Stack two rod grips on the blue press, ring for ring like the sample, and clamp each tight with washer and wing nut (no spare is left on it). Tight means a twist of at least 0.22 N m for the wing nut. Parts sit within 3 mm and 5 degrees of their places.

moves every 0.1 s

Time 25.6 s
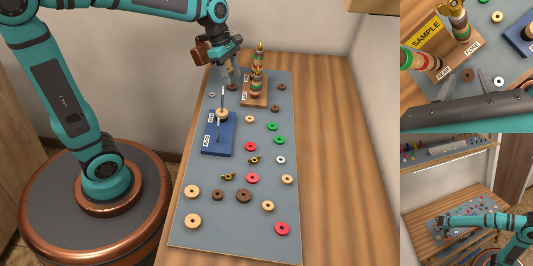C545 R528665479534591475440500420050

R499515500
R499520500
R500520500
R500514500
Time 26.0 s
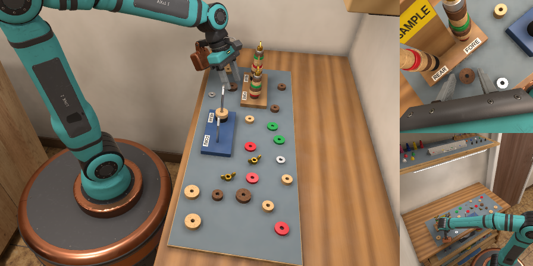C545 R528670480534591475440500420050

R499509499
hold
hold
hold
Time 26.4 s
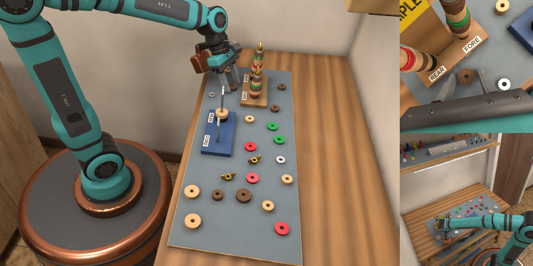C545 R528672479534591475440500420050

R500499500500500500479
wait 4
R499498500500500500492
hold
hold
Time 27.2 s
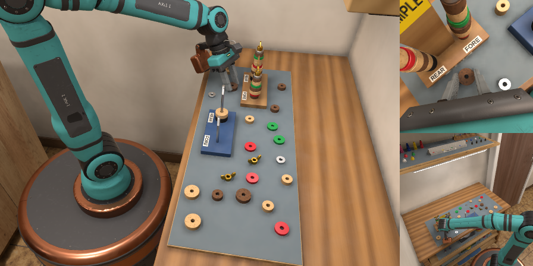C545 R529672480534591474440500420034

R499499499
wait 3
R498490498
R497481494
R494469482
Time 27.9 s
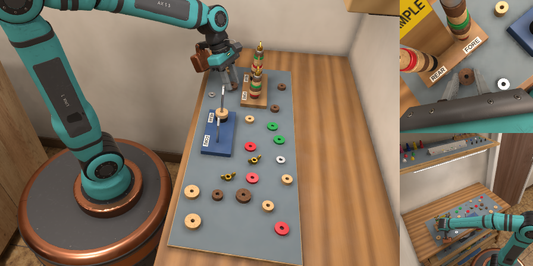C545 R528670479534591474440500420034

R491462470
R488456459
R486453452
R486451449
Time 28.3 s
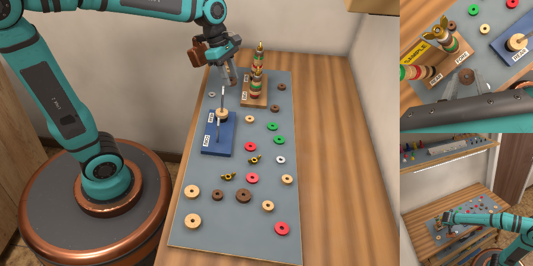C545 R526658469534591475440500420034

R485451448
R485450448
R485450449
R485450449
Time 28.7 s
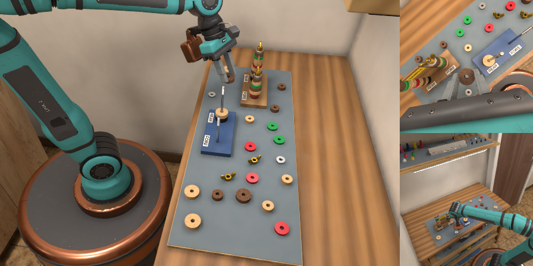C545 R521643453534591475440501420034

R486454451
R488467457
R490484465
R493499477
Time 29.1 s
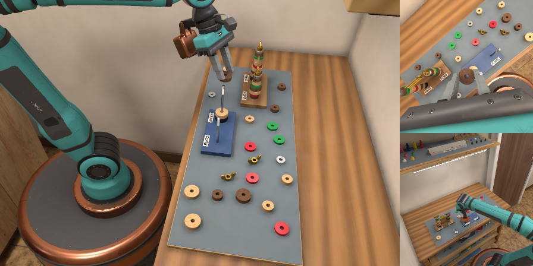C545 R518632439534591475440501420034

R496508487
R498509495
hold
hold
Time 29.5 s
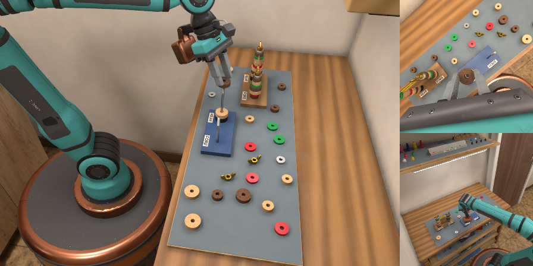C545 R517635436534591474440500420034

hold
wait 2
R499497500
R499496500
R500498500
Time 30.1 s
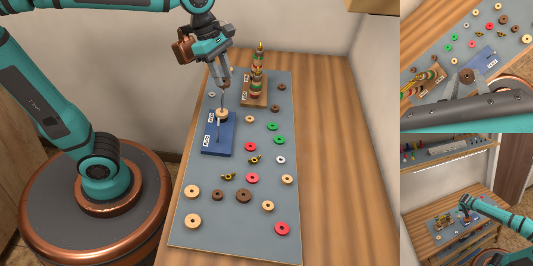C545 R517635436534591474440500420034

R500501500
R499504500
R499504500
hold
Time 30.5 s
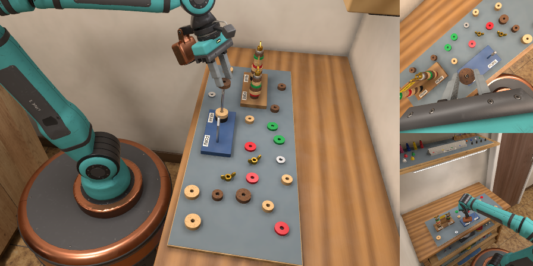C545 R517635436534591474439500420034

hold
hold
hold
R499509500
R499520500
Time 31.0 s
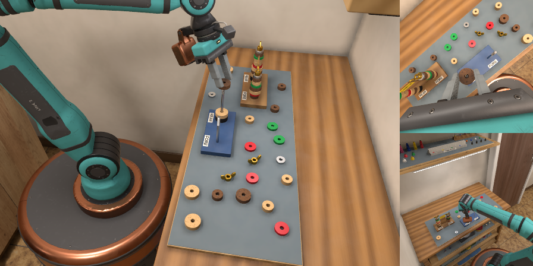C545 R517636436534591474440500420034

R499536500
R499546500
R499550500
R499547500
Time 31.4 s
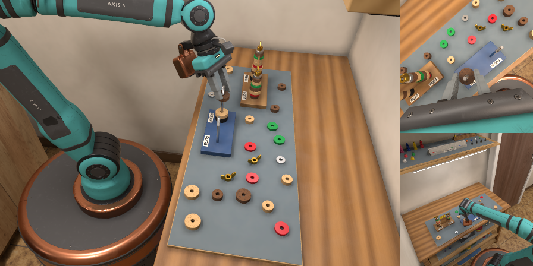C545 R517648436534591474439500420034

R499537500
R499526500
R499514500
R499507500500500500514
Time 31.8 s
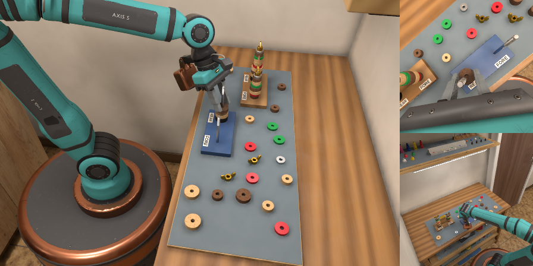C545 R517658436534591474439500420034

hold
hold
hold
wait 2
R499489500
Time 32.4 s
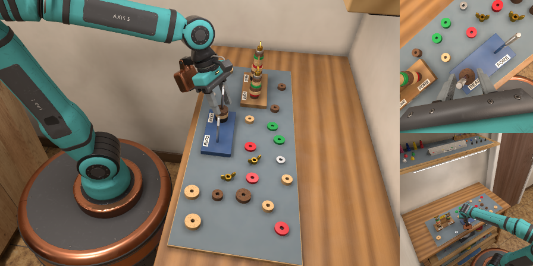C545 R517659436534591474439500420048

R499478501
R499461502
R499448505
R501438511
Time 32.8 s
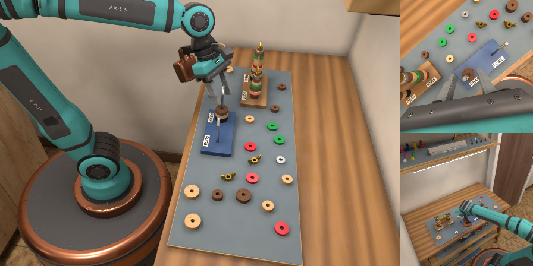C545 R517648437534591474440500420048

R502435520500500500505
R504445536
R506459550500500500497
R508481561
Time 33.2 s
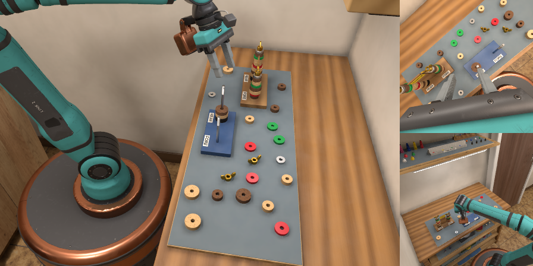C545 R518632447534591474439500420050

R509501567
R509518568
R509529568
R508536566
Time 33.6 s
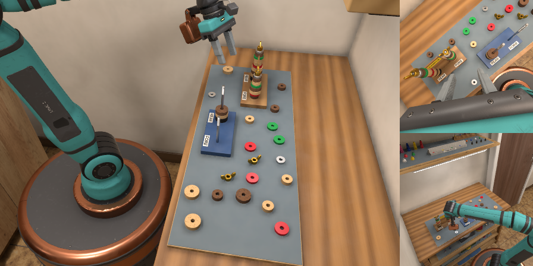C545 R521636467534590474439500421050

R507539564
R507541563
R507541563
R507541562
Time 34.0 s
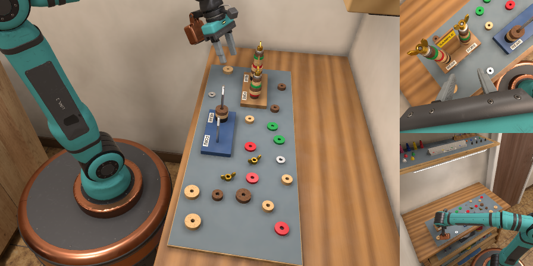C545 R524648486534590474439500421050

R507541560
R506538553
R505534544
R503529529
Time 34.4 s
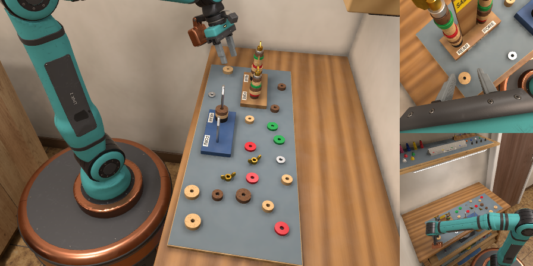C545 R526660503534590474439500421050

R501523515
R499515505
hold
hold
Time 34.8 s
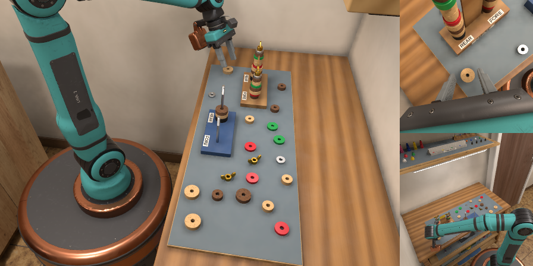C545 R526665505534591474439500420050

hold
hold
R499507499
R499515499
R499520499
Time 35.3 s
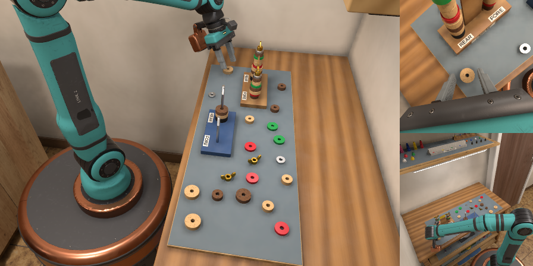C545 R526667505534591474439500420050

R500519500
R499514499
R499509500
hold
